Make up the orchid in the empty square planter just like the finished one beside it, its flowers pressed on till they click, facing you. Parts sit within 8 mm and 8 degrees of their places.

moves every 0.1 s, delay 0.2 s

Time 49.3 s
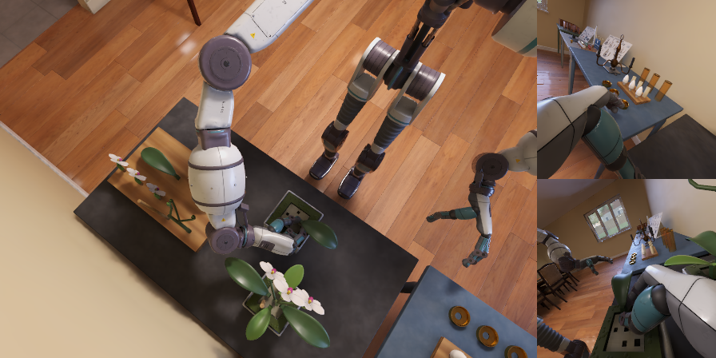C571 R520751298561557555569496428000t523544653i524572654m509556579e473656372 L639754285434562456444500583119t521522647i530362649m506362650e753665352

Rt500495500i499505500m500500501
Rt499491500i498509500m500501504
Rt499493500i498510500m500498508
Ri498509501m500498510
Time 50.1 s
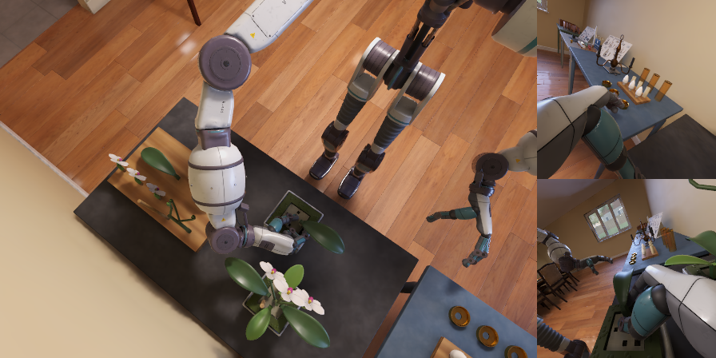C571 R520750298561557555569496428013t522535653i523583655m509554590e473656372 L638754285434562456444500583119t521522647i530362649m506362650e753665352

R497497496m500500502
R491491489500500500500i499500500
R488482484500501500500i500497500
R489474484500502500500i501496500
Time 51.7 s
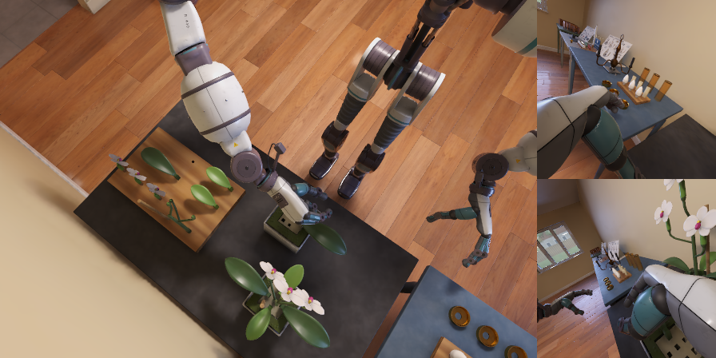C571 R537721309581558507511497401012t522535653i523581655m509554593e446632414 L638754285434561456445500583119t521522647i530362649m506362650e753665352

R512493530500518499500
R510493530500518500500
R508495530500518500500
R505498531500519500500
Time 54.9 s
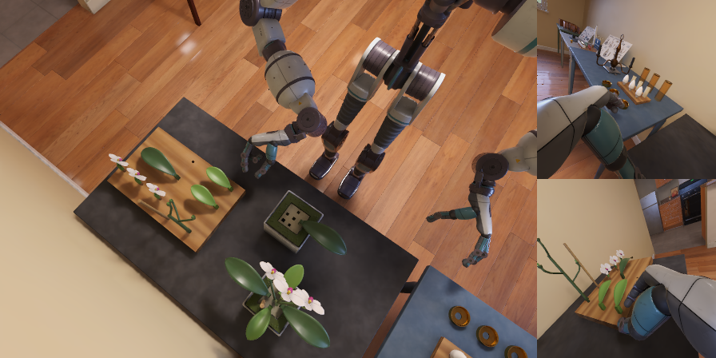C571 R481759345457558431415500553012t522535653i523581655m509554593e497720475 L638754285434561456445500583119t521522647i530362649m506362650e753665352

R482517491500512501500e536523481
R487515488500507501500e531519482
R492510488500503500500e523513487
R497507493e512507493
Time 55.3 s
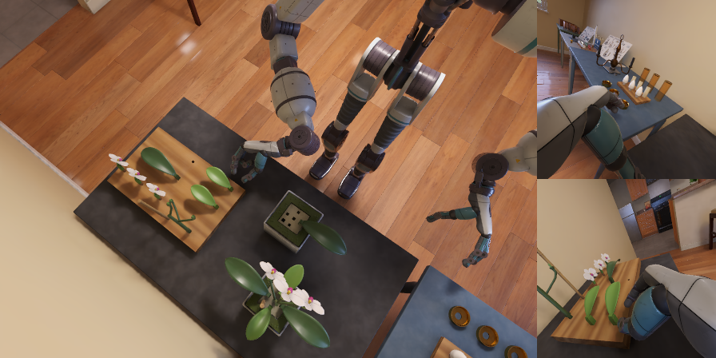C571 R472766343445557439425499567012t522535653i523581655m509554593e512730469 L638754285434562456444500583119t521522647i530362649m506362650e753665352

hold
hold
hold
hold
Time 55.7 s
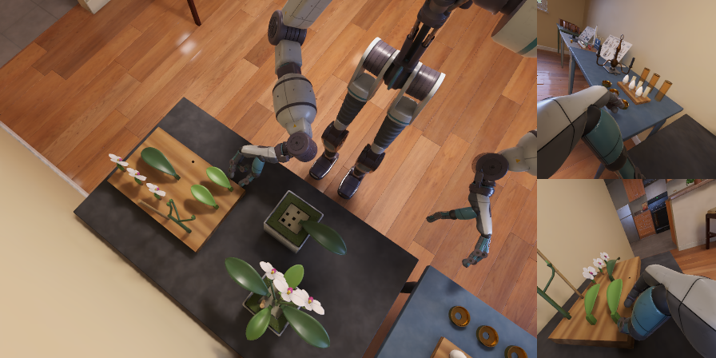C571 R471768342445558440426499567012t522535653i523581655m509554593e515732467 L638754285434562456444500583119t521522647i530362649m506362650e753665352

hold
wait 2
R496503495500499500500
R492506490500499501500
R490508488500499501500
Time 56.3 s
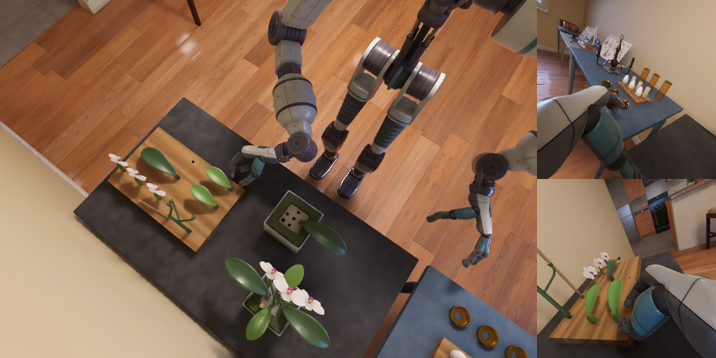C571 R471768341445558439425499567012t522535653i523581655m509554593e515732466 L639754285434562456444500583119t521522647i530362649m506362650e753665352

R490508489
R492506491
R495505494
R498503497
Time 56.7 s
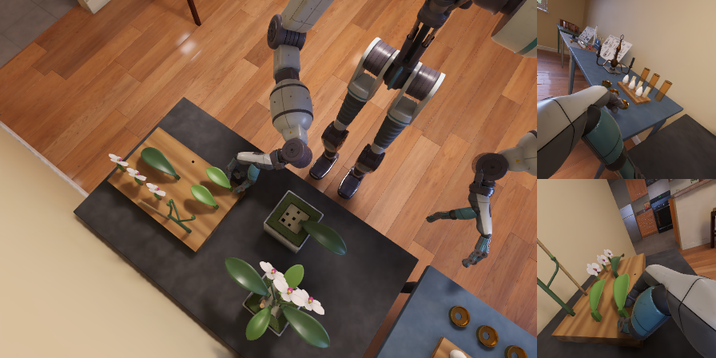C571 R466772336445557439425498566012t522535653i523581655m509554593e515732462 L638754285434562456444500583119t521522647i530362649m506362650e753665352

R499501499
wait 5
R500500501
hold
hold
hold
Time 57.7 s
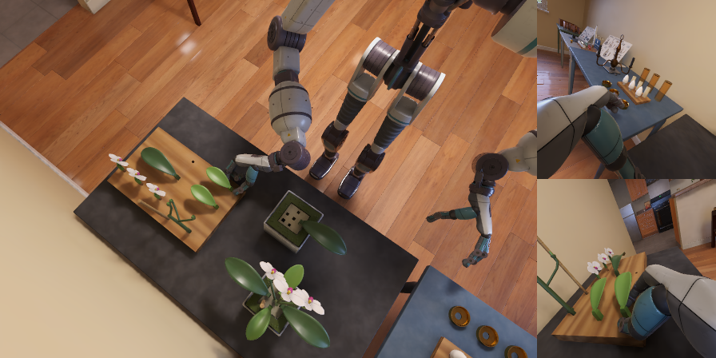C571 R466772336445557439425499566012t522535653i523581655m509554593e515732462 L638754285434562456444500583119t521522647i530362649m506362650e753665352

Rt500501500i500498500
Rt500503500i501496500
hold
Rt500503500i501496500
Rt500503500i500497500
Ri500497500
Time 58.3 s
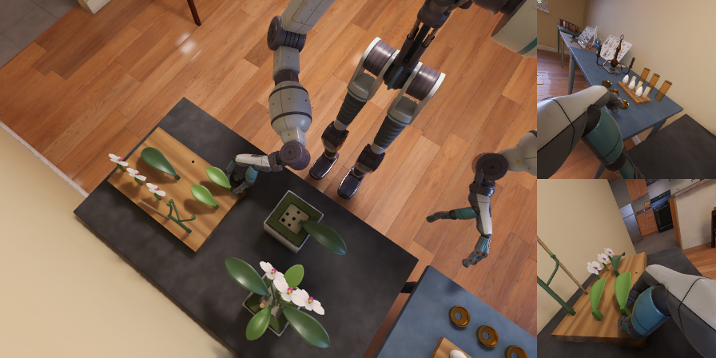C571 R466772336445557439425499566007t522538653i524577655m509554593e515732462 L638754285434562456444500583119t521522647i530362649m506362650e753665352

Rt500503500i500496500
hold
Rt499503500i500496500
Rt500499500i500501500
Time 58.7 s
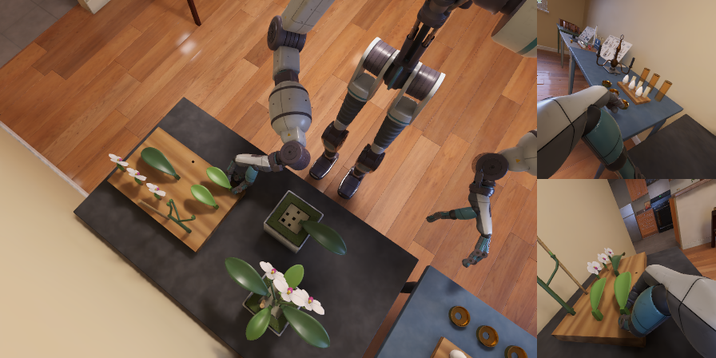C571 R466772336445557439425499566002t522541653i524573655m509554593e515732462 L638754285434562456444500583119t521522647i530362649m506362650e753665352

Rt500505499i501495498m500500498
Rt501511497i502489496m500499496
Rt502515496i503485495
Ri502486495m500500496
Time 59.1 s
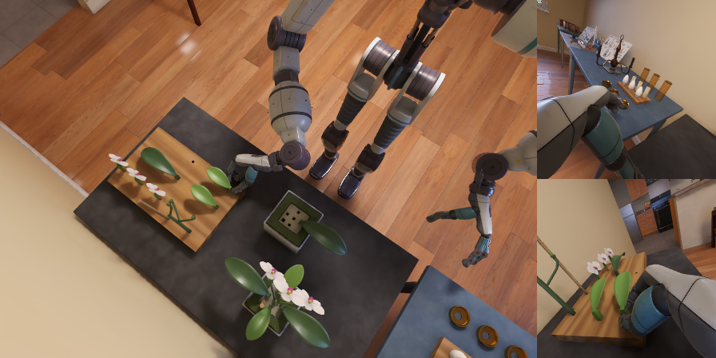C571 R466772336445557439425499566000t522542653i524571654m509554591e515732462 L638754285434562456444500583119t521522647i530362649m506362650e753665352

Rt502514495i502486495m500500496
Rm500500496
Rm500500496
Rm500500496
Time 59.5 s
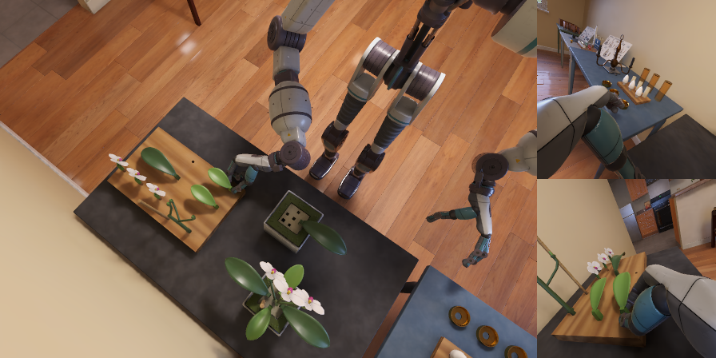C571 R466772336445557439425499566000t522544652i524570654m509554586e515732462 L638754285434562456444500583119t521522647i530362649m506362650e753665352

hold
R500495500m500500497e495497501
R500486500
R499476500500498500500m500501498
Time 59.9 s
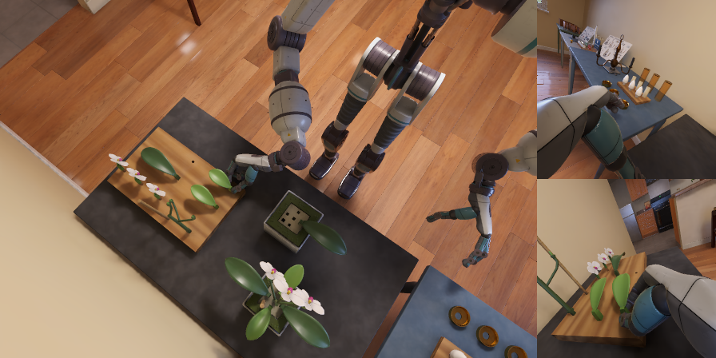C571 R466772336445557439425499566000t522544652i525570654m509554582e514732462 L639754285434562456444500583119t521522647i530362649m506362650e753665352

R500471501500496500500
R502467499500492500500m500502498e482490513
R506467495500486500500e476486517
R509469492500482500500e475483519
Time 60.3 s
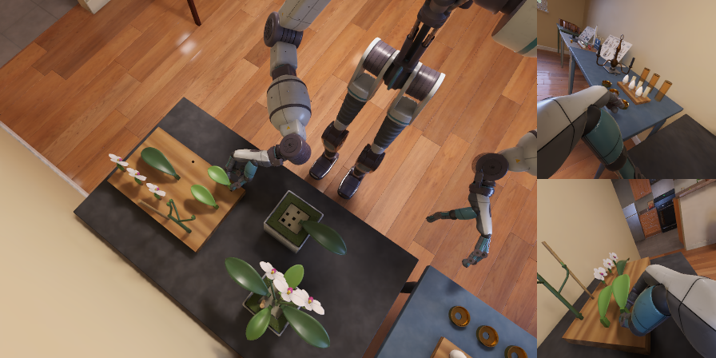C571 R467758335451558434419499559000t522544652i525570654m509556579e510729465 L639754285434562456444500583119t521522647i530362649m506362650e753665352

R511472491500481500500e475482518
R512473490500481500500e474480517
R512476490500481499500e474480515
R512475489499481499500e474478514
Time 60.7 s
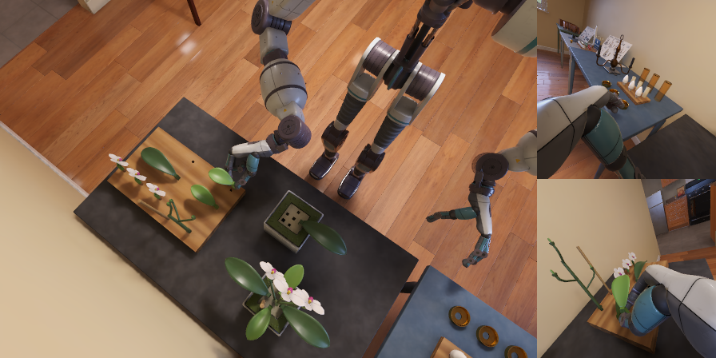C571 R472748331468558425408499538000t522544652i525569654m509556578e499722472 L639754285434562456444500583119t521522647i530362649m506362650e753665352

R514479489500481500500e475478512
R514480487500481500500e475478509
R515485486500481499500e476479506
R517488485500481499500e477480504
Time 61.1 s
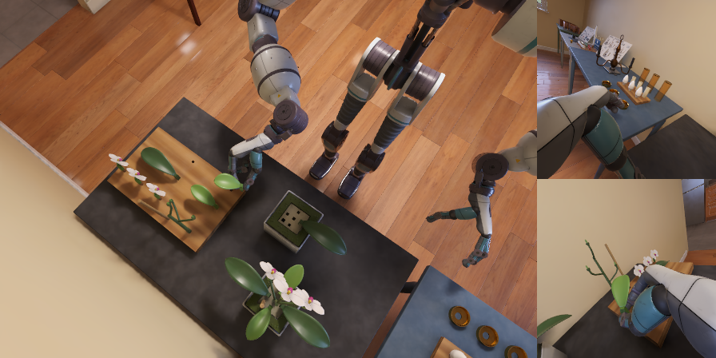C571 R479738325490559420401499512000t522544652i525569654m509556578e488713477 L638754285434562456444500583119t521522647i530362649m506362650e753665352

R518491484500481499500e479481501
R519494483500480499500e481483499
R519497482499480500500e482484496
R520500482499481499500e482485493
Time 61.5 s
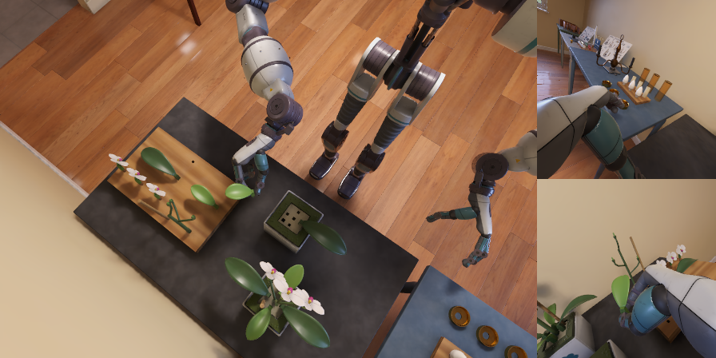C571 R487734319513559421401500484000t522544652i525569654m509556578e480706476 L638754285434562456444500583119t521522647i530362649m506362650e753665352

R520499481500481499500e482485489
R521500481500481499500e482485486
R522500480500481500500e482484482
R522501479500481500500
